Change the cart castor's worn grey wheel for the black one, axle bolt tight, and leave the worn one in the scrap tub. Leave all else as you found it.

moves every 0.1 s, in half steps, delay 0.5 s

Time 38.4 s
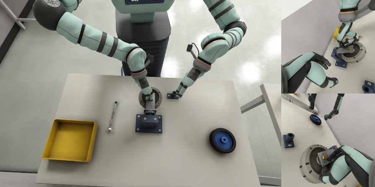C564 R510654322500600500539500408011t515522591i514556591m506536562e437573353 L545637319494600492562510578037t513485605i518435605m504436605e613621387

R483504521t494498501
R491504519t490495501e502498499
R493502510t491495501
Rt495499500
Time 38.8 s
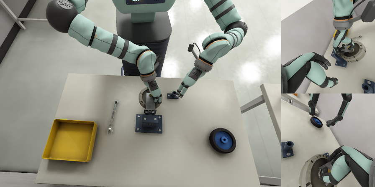C564 R517654318500600501539501408011t517523590i514556591m506536562e442574352 L547637319493599492562510578037t513485605i518435605m504436605e613621388

Rt499501500
hold
hold
hold
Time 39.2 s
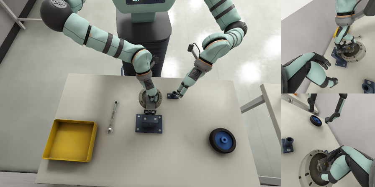C564 R513654319500600501539501408010t518523590i514556591m506536562e439574353 L546637319494599492562510578037t513485605i518435605m504436605e613621387

R499498503
hold
hold
R478496510
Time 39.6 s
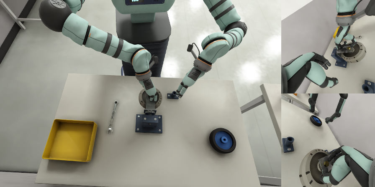C564 R513654320500600500539501408011t514522590i514556591m506536562e439573352 L546636319494599492562510578037t513485605i518435605m504436605e613621387

R463496516
R500498524
R544498524
R556496497
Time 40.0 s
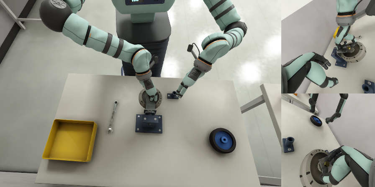C564 R513654320500600501539501408011t514523590i514556591m506536562e440573352 L546637319494599492562510578037t513485605i518435605m504436605e613621387

R541498469
R490496458e498500501
R445496470
R439496505
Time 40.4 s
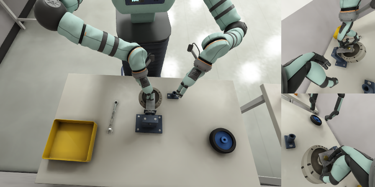C564 R510654323500600500539500408012t514523590i514558592m506536562e437573353 L546636319494599492562510578037t513485605i518435605m504436605e613621387

R454500534
R506502543t495502499
R552498534t499500500
R559496500
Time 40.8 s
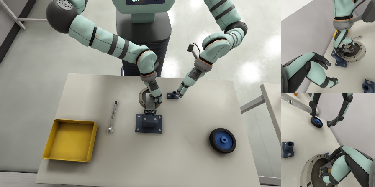C564 R517654318499600501539501408011t516522591i514556591m506536562e442574352 L547637319494599492562510578037t513485605i518435605m504436605e613621387

R539496470
R487494460e494500501
R443496470e459494505
R439498505
